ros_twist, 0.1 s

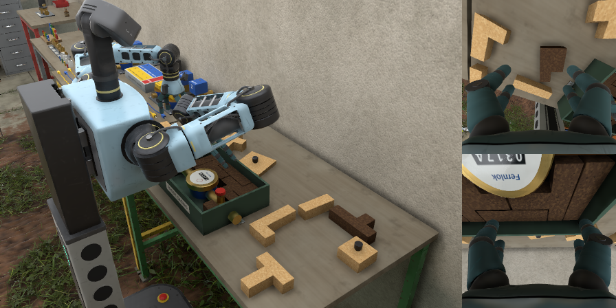R 384 25 912, 48 1 -88, 0 100 1, 112, tips 19 -68 130, 19 68 130, -19 69 130, -19 -68 130. L 368 308 960, 0 0 -100, 41 -91 0, 84, tips 19 50 131, 19 -50 131, -19 -50 131, -19 50 131. Base. Camera -222 -1021 1660, 45 72 -53, 84 -55 -3

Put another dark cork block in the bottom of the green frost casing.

right_twist: {linear: {x: 0.000, y: 0.000, z: 0.000}, angular: {x: 0.00, y: 0.00, z: 0.00}}
right_gripper: {position: 0.112}
right_thumb: {thumb_x: 0.000, thumb_y: 0.000, thumb_z: 0.000}
right_index: {index_x: 0.000, index_y: 0.000, index_z: 0.000}
right_middle: {middle_x: 0.000, middle_y: 0.000, middle_z: 0.000}
right_ring: {ring_x: 0.000, ring_y: 0.000, ring_z: 0.000}
left_twist: {linear: {x: 0.000, y: 0.000, z: 0.000}, angular: {x: 0.00, y: 0.00, z: 0.00}}
left_gripper: {position: 0.084}
left_thumb: {thumb_x: 0.000, thumb_y: 0.000, thumb_z: 0.000}
left_index: {index_x: 0.000, index_y: 0.000, index_z: 0.000}
left_middle: {middle_x: 0.000, middle_y: 0.000, middle_z: 0.000}
left_ring: {ring_x: 0.000, ring_y: 0.000, ring_z: 0.000}
cmd_vel: {linear: {x: 0.000, y: 0.000}, angular: {z: 0.00}}
